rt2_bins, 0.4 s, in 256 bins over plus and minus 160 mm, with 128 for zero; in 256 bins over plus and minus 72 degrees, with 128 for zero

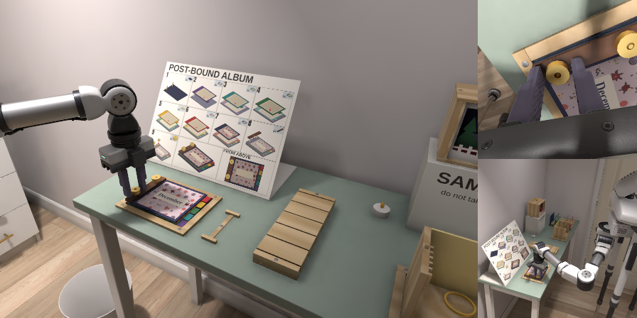R 643 112 40, -1 -1 -100, 93 -36 0, 30. Base. Camera 131 -333 468, 83 29 -48, 34 -94 1

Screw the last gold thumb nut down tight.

0 128 129 128 129 128 207 255 128 128 128
